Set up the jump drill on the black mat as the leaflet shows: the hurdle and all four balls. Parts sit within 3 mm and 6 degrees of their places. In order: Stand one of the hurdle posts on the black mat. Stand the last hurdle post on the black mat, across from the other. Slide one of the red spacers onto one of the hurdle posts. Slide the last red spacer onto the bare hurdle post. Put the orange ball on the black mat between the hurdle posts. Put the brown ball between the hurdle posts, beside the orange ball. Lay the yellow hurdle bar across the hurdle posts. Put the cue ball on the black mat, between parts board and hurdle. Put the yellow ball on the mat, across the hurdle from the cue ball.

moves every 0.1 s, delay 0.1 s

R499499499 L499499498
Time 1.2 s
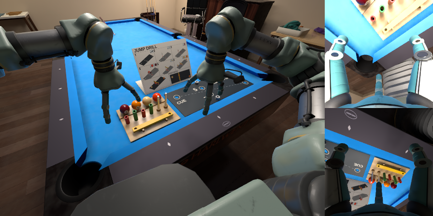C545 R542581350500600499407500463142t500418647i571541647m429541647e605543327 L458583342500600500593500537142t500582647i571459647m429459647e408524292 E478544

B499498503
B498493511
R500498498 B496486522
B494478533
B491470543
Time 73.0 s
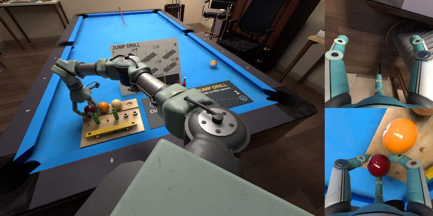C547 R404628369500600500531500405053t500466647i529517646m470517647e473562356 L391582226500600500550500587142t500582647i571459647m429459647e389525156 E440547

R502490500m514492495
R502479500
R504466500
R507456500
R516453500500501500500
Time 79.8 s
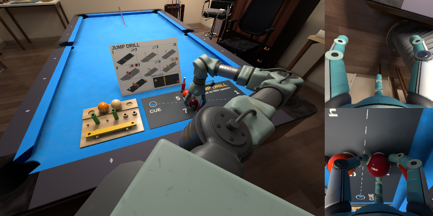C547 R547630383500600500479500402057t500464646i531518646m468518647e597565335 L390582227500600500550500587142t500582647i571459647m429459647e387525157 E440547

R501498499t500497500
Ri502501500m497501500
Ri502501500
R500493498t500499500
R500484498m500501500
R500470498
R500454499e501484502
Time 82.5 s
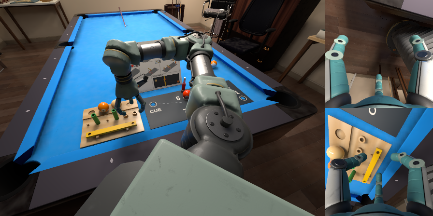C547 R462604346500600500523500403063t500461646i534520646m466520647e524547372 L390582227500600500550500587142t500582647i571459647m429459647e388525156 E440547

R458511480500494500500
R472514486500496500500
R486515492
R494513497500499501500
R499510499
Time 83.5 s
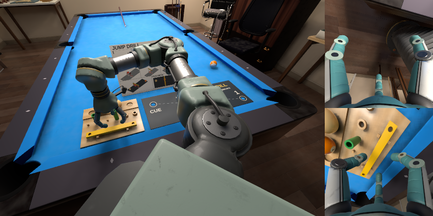C547 R447613340500600500530500405063t500461646i534520646m466520647e510552371 L390582226500600500550500587142t500582647i571459647m429459647e388525156 E440547

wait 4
R501499500
hold
hold
R501507499t500504500i496498500m504497500
R501515499499499500500
R501524499t500504500i496498500m504497500
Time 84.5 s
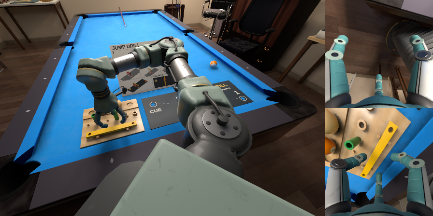C547 R447614340500600500530500405060t500462646i533519646m467519647e510553371 L390582227500600500550500587142t500582647i571459647m429459647e388525156 E440547

R501526500t500504500i496498500m504498500
R501528500t500502500m503498500
R501527500t500506499i493496498m508496498
R501525499t500501500i498499500m502499500
R501522499t500505499i494496498m507496498
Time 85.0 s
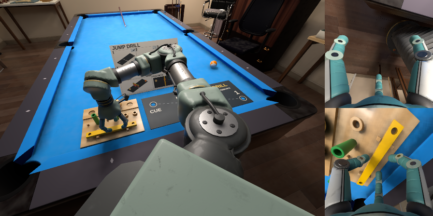C547 R447626340500600499531499405046t500468646i526516646m474515646e510559371 L390582227500600500550500587142t500582647i571459647m429459647e388525156 E440547

R500514499t500499501i502501501m497501501
hold
hold
hold
hold
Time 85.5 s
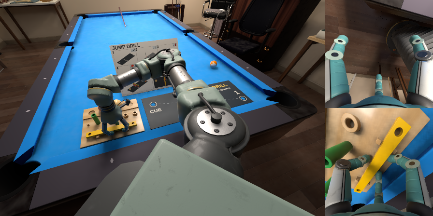C547 R447631340500600500531499405047t500468647i527516646m472515647e509561371 L390582227500600500550500587142t500582647i571459647m429459647e388525156 E440547

Rt500509500i493496500m508496500
Rt500512500i490494500m511494500
Rt500512500i490494500
Rt500502499i498498499m502498499
Rt500504497i497496497m503496497
hold
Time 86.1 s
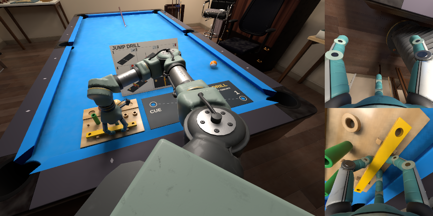C547 R447631340500600500531500405034t500474648i521514647m480513647e509561371 L390582227500600500550500587142t500582647i571459647m429459647e388525156 E440547

R501494500t500510497i493494497m507494497
R501484500i494494498m506494498
R502471500500501500500
R505459501500502500500i497494499m503494498
R510452504500505500500
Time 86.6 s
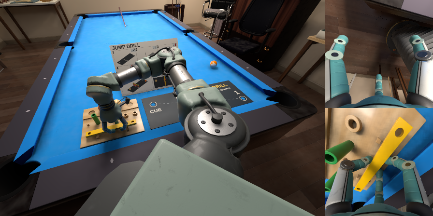C547 R447625340500600499531499405030t500475647i518512646m482512646e510558371 L390582226500600500550500587142t500582647i571459647m429459647e388525156 E440547

R518451508500509500500
R529456513500514500500
R540466518500519500500i498493498m502493498
R548476522500522500500
R551485524500524500500
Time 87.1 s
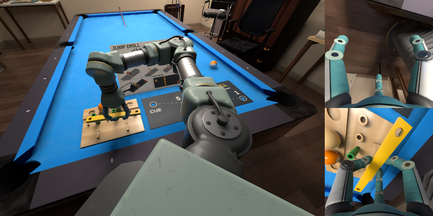C547 R457608345500600500513500401030t500475648i519512646m482512646e525550372 L390582227500600500550500587142t500582647i571459647m429459647e388525156 E440547

R552489524500525500500
R551491524500525500500
R551491524500525500500
R551491524500525499500
R551491524500525499500
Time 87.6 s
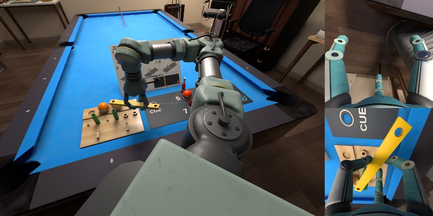C547 R479604356499600499477499403030t500474648i519512646m482512646e551550368 L390582227500600500550500587142t500582647i571459647m429459647e388525156 E440547

R551491524500525499500
R551491524501525500500
R551491524501525500500e546505478
R551491524501525500500e542506477
R551491524500524500500e538507476
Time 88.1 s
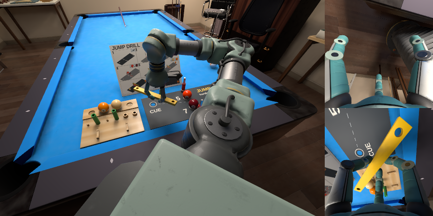C547 R500600366499600500444500417030t500474648i519512646m482512646e572552359 L390582227500600500550500587142t500582647i571459647m429459647e388526156 E440547

R551491524500524500500e535505475
R551491524500524500500e532505475
R551491523500525499500e529503477
R551491523500525499500e524502479
R549492522500524499500
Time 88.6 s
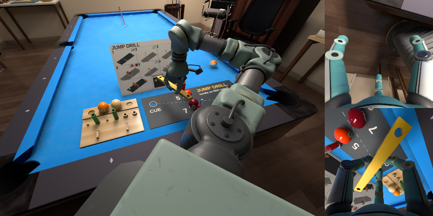C547 R521597377499600499418499443030t500474648i519512646m482512646e586553348 L390582227500600500550500587142t500582647i571459647m429459647e388525157 E440547

R546494521501522499500
R537499517501518500500
R526507511501513500500
R515512506500508500500
R508513502
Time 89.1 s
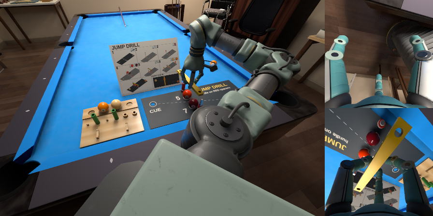C547 R538597385499600500406499467030t500474648i519512646m482511646e592554342 L390582227500600500550500587142t500582647i571459647m429459647e387525157 E440547

R503510501
R501507499
R500504499
hold
R500500499
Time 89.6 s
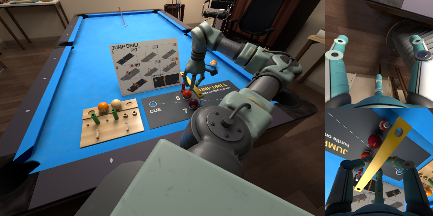C547 R539602385500600499405499469030t500474648i519512646m482511646e593555341 L390582227500600500550500587142t500582647i571459647m429459647e388525156 E440547

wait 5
R500498498
hold
hold
hold
R507499500503500498500
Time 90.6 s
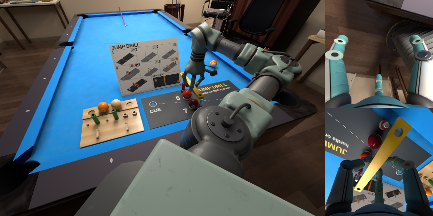C547 R539602385500600500405499469030t500474648i519512646m482511646e592555341 L390582227500600500550500587142t500582647i571459647m429459647e388525156 E440547

R512500501505500497500
R514502501505499497500
R511504500504499498500
R506505499
R503506499e499506500
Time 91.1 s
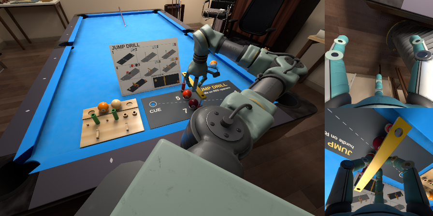C547 R543604386503600505405504468030t500474648i519512646m482511646e595555339 L390582227500600500550500587142t500582647i571459647m429459647e387525157 E440547

R501506499
R500506499
R500507499
R501509499
R501514499
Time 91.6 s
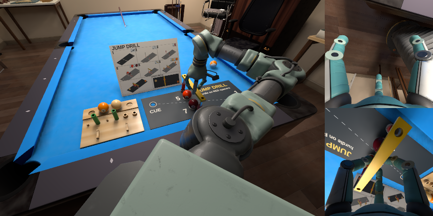C547 R543608386503600505405505468030t500474648i519512646m482511646e595558338 L390582227500600500550500587142t500582647i571459647m429459647e387526157 E440547

R501520499
R500523499
R500522499
R500514499
R500506498
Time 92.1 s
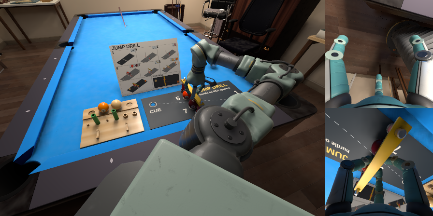C547 R543617386503600505405505468030t500474648i519512646m482511646e595561338 L390582227500600500550500587142t500582647i571459647m429459647e387526156 E440547

hold
hold
hold
Rt500508497i499496499m501496499
Rt500503499i500498500m500498500
Rt500499500i501500500m499500500
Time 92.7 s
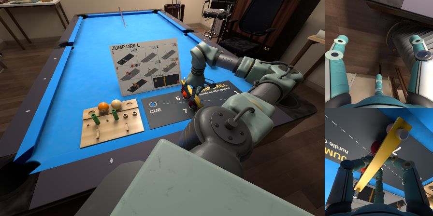C547 R543617386503600505405505468031t500474648i519512646m481512646e595561338 L390582227500600500550500587142t500582647i571459647m429459647e387526157 E440547

Rt500498500i502501500m498501500
Rt500497500i503502500m497502500
Rt500496500i504502500m496502500
R501499499t500490499i511506500m489506500
Rt500489499i513506500m487507500
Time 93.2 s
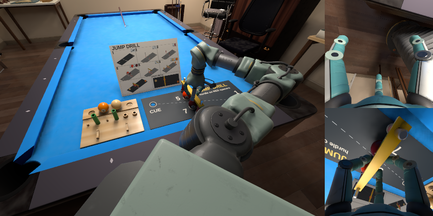C547 R543617386503600505405505468042t500468648i523515646m477514646e595561338 L390582227500600500550500587142t500582647i571459647m429459647e387526157 E440547

hold
Rm493503500
hold
hold
R500497499
R500490499
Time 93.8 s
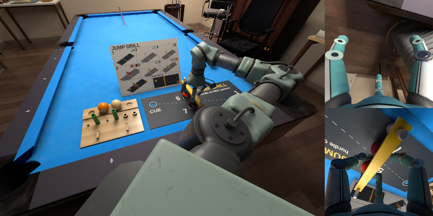C547 R543618386503600505405505468064t500459647i534520646m466520646e595561338 L390582227500600500550500587142t500582647i571459647m429459647e387526157 E440547

R499480499e498497503
R493465498500498500500
R485457498500494500500
R470463497500487500500
R457477496499482500500
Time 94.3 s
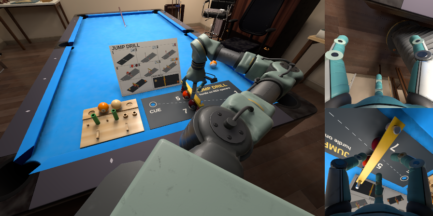C547 R540606386503600505406504465064t500459647i534520646m466520646e593557341 L390582227500600500550500587142t500582647i571459647m429459647e387526157 E440547

R448490495499478500500
R445497495499477500500
R445499495499476500500
R445500494499477500500
R445500494499477500500
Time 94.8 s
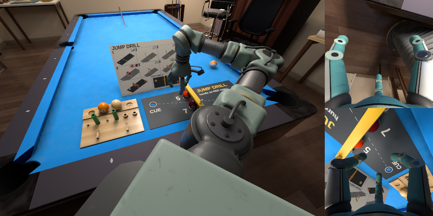C547 R519603385502600504422504437064t500459647i534520646m465520646e579553354 L390582227500600500550500587142t500582647i571459647m429459647e388525156 E440547

R445500494499477500500
R445500495499476500500
R445499495500476500500
R445499495500477500500
R445499495499477500500
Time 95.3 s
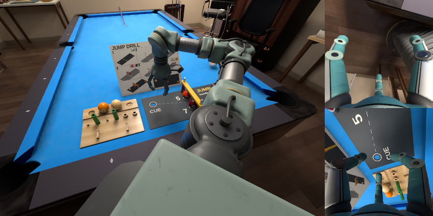C547 R495604383501600503448503415064t500459647i534520646m465520646e561551365 L390582227500600500550500587142t500582647i571459647m429459647e388525156 E440547

R445500495499477500500
R445500495499477500500e448494515 Le500500501
R445500495500477501500
R445499495500476501500
R445499495499476500500
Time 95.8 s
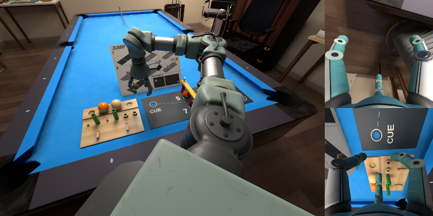C547 R472604381500600502480502402064t500459647i534520646m465520646e539549371 L390582227500600500550500587142t500582647i571459647m429459647e388525156 E440547

R445499495499476500500
R445500495499477500500
R445500495500477500500
R448503495500479500500
R454506495500481500500
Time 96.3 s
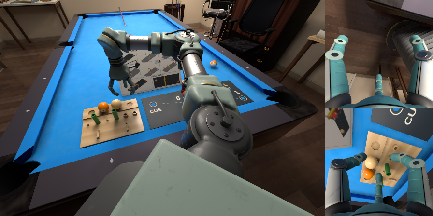C547 R448605380500600501514501401064t500459647i534520646m465520646e516547372 L390582227500600500550500587142t500582647i571459647m429459647e388525156 E440547

R467512496500486501500
R480516497500491501500
R492515499
R498512499
R500507499
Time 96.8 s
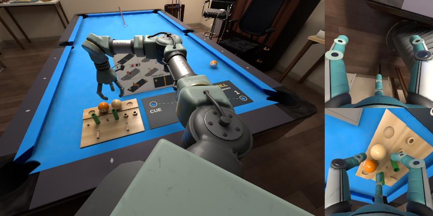C547 R437610379500600500530500405064t500459647i534520646m465520646e507550371 L391582226500600500550500587142t500582647i571459647m429459647e388525156 E440547

R500504499
hold
R501500499500500500500
hold
hold
hold
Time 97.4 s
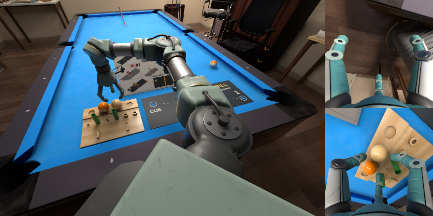C547 R437612379500600500530500405064t500459647i534520646m465520646e507550371 L390582226500600500550500587142t500582647i571459647m429459647e388525156 E440547

hold
R502499500
hold
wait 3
R500506499
R500516499
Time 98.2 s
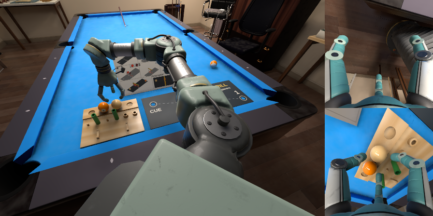C547 R437613379500600500530500405064t500459647i534520646m465520646e508551371 L390582226500600500550500587142t500582647i571459647m429459647e388525156 E440547

R500528499500499499500
R500535499
R500534499
R500528499
R500516499
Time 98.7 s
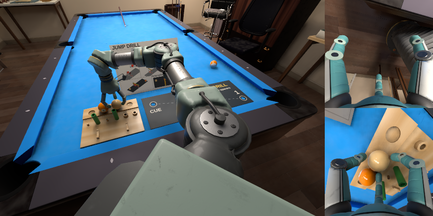C547 R437626379501600500531500405064t500459647i534520646m465520646e506557370 L390582226500600500550500587142t500582647i571459647m429459647e388525156 E440547

R501506499
hold
hold
Rt500505499i497498500m503498500
Ri496498500m504498500
Rt500505500m504498500
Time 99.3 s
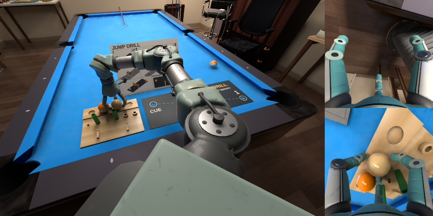C547 R437628379500600500531500405061t500462646i533519646m466519646e506558370 L391582226500600500550500587142t500582647i571459647m429459647e388525156 E440547

Rt500504500i496498500m504498500
Rt500499500i496498500m504498500
Rt500501500i500500501m500499500
Rt500505499i495497499m505497499
Rt500510498i490494497m511494497
R501497499t500512497i486492495m515492495
R501490499
R501480499
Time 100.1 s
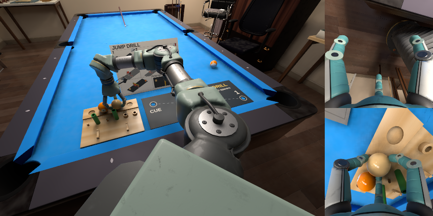C547 R437628379501600500531500405052t500466647i529517646m471517646e506558370 L391582226500600500550500587142t500582647i571459647m429459647e388525156 E440547

R503467500500501501500
R507457500500502500500
R516454502500505500500
R526456503500508500500
R541465506500512500500
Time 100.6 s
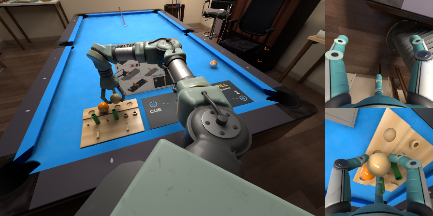C547 R440614380500600500528500404052t500466647i529517646m471517646e511550371 L391582226500600500550500587142t500582647i571459647m429459647e388525156 E440547

R554474509500515500500
R563485511500518500500
R567493511500519500500
R567497510500520500500
R567499510500520500500
